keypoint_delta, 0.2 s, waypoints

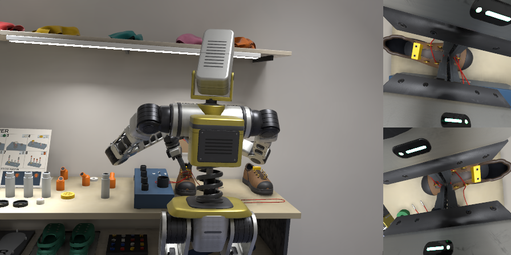R 14 418 1725, -25 95 16, -4 -18 98, 4. L -15 425 1724, 43 89 18, 4 18 -98, 4. Base. Camera 554, 1 13 99, 100 -6 0

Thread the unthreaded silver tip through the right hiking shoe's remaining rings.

R500500500500499504500501496 L500500500501502485499497515 B500500500
